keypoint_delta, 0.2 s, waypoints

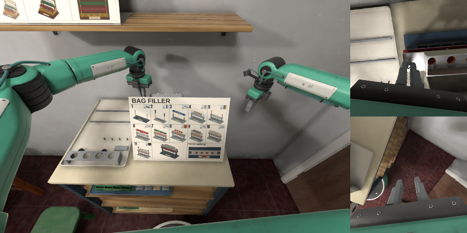R 370 469 511, 0 100 1, 80 0 60, 27. L -172 460 594, 0 100 0, 96 0 -29, 7. Base. Camera 627, 0 72 69, 100 0 0

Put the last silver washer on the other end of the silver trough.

R500500500 L500502501513500494488500502 B500499500
